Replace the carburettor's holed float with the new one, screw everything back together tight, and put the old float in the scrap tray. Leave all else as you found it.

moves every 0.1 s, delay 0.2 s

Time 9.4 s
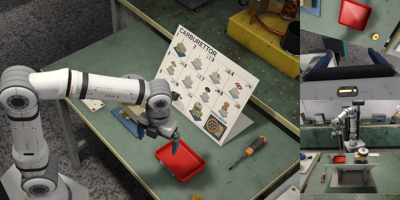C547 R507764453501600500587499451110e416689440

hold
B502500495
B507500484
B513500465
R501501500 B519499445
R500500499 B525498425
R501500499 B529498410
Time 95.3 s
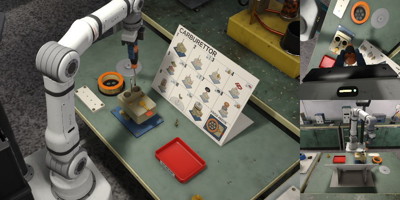C547 R483751547500600500535500594031e436690467

R502499501499563500500
R503499500499563500500
R502500499500562499500
R502500499500562499500
R501499499500562499500
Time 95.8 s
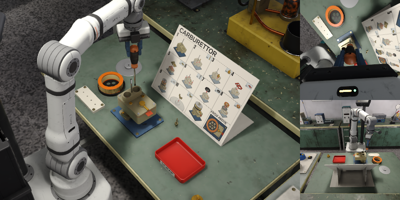C547 R484751548500600500599500513031e437690468

R502499499500563500500
R501499497500562500500
R500500497500562500500
R500500498500562499500
R500500498500563499500
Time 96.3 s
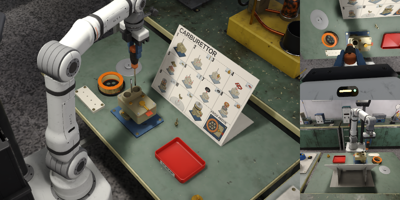C547 R485751547500600500558500419031e437690468

R499499498500563500500
R499500498500563500500
R498500499500558500500
R499503499500538500500
R499506500500512500500
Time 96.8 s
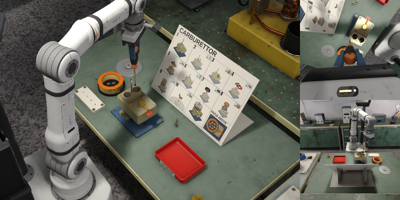C547 R485751546500600500456500410031e437690467

R501505500500479500500
R501502501500454500500
R502502501500440500500
R501502502500437500500
R501502502500437500500
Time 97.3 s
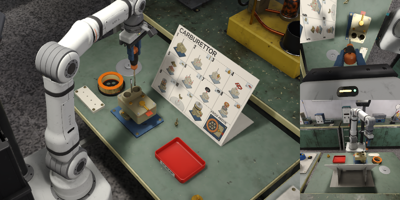C547 R485752546500600501452500412031e436689467

R501502502500437500500
R501502502500437500500
R500502502500436500500
R499502502500436500500
R499502502500436500500
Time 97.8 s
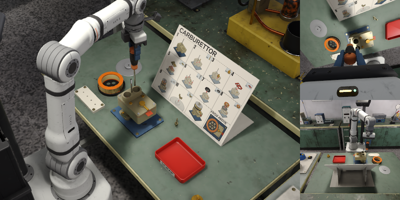C547 R485752547499600501554501416031e437690468

R499502502500437500500
R499502501500437500500
R498502501501437500500
R498502500501436500500
R498502500501436500500
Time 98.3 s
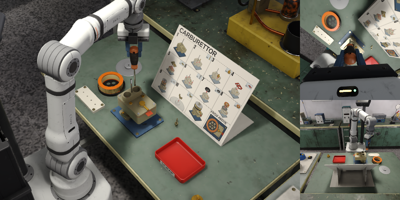C547 R484752548499600500600501508031e437690468

R499502500500436500500
R499502499500437500500
R499502499501437500500
R499502498501437500500
R500502499500436500500
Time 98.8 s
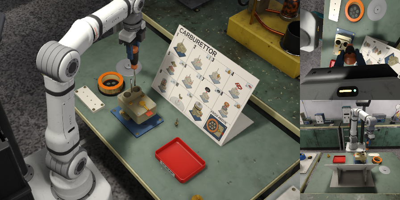C547 R483752547500600500540500592031e437690468

R500502499500436500500
R501502499500440501500
R500502499500461501500
R500502500500483500500
hold
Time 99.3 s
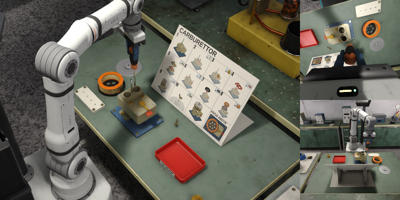C547 R483752546500600500439500579031e436689467

hold
hold
R500499500
R500496500500503500500
R500496501500523500500
R500497502500546500500
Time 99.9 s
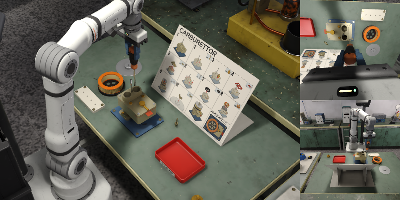C547 R483752546500600500428500570031e436689466

R500499502500559500500
R500500502500562500500
R500500501499562499500
R501500502499562499500
R501499502500562500500
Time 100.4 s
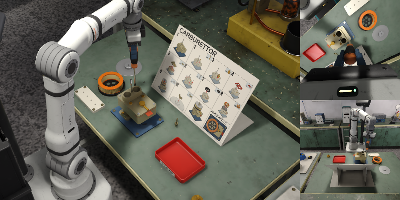C547 R483751547500600500493500600031e436689467

R501499501500563500500
R502500500500563500500
R502500500499562499500
R502500500500562499500
R502499500500562499500
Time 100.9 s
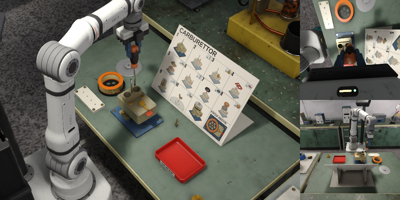C547 R484751548500600500585500553031e437690468

R502499499500563500500
R502499499500563500500
R501500498500563500500
R501500498500562500500
R500500498500562500500
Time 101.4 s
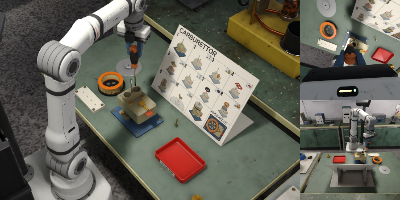C547 R485751548500600500587500451031e437690468

R500499498500562499500
R499499498499562499500
R499499498500562500500
R499500498500563500500
R499501498500559500500
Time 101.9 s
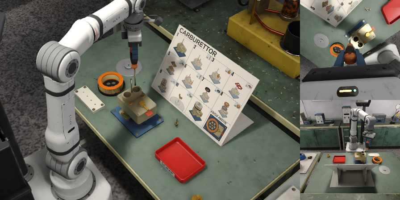C547 R485751547500600500498500400031e437690467

R499503499500539500500
R500506500500512500500
R500505500500479500500
R501502501500454500500
R502502502500440500500
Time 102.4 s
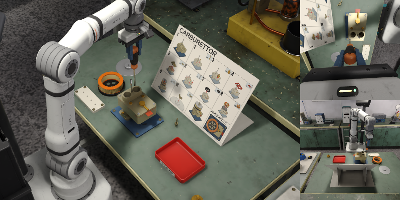C547 R485752546500600500429500429031e436689467

R502502502500437500500
R501502502500437500500
R501502502500436500500
R500502502500436500500
R500502502500436500500
